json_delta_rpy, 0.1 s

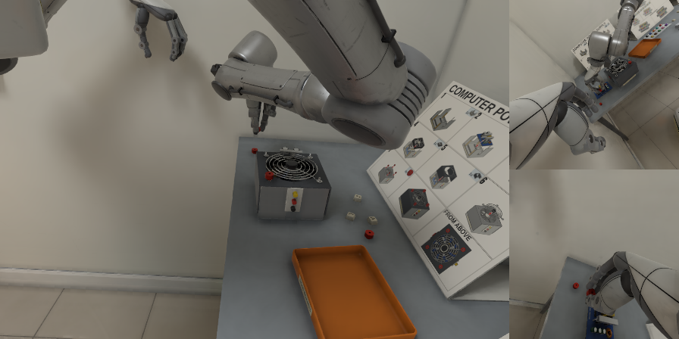R 629 33 108, 3 1 -100, 94 35 3, 8, tips 17 38 134, 26 63 135, 6 61 135, -11 47 60. L 502 258 270, 0 0 -100, -56 83 0, 49, tips 13 -18 134, 25 -84 135, 6 -84 135, -11 -84 131. Base. Camera -1 -447 438, 69 52 -50, 63 -77 7

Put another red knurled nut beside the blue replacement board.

{"right": {"position": {"x": 0.8, "y": 0.7, "z": -17.8}, "grip": 0.00}, "left": {"grip": 0.48}}
